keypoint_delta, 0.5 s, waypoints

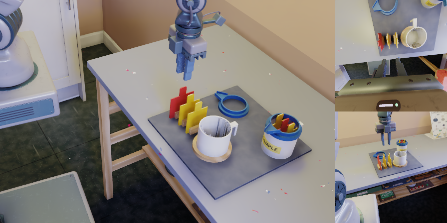R 81 648 902, -1 100 0, 50 1 -87, 26. Base. Camera 1687, 4 66 75, 100 -6 0

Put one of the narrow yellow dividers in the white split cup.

R551578497500500500502500501 B500500500
